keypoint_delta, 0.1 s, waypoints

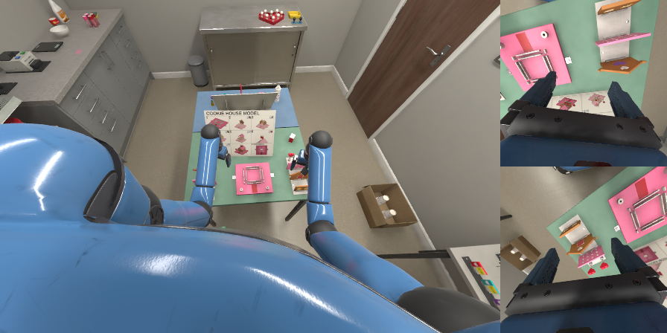R 251 698 370, 0 100 0, -95 0 31, 94. L -158 746 446, 0 100 0, -95 0 31, 94. Base. Camera 953, 0 87 49, 100 0 0

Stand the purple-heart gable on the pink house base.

R501500501500501500500501500 L501501501500499500500499500 B528467569
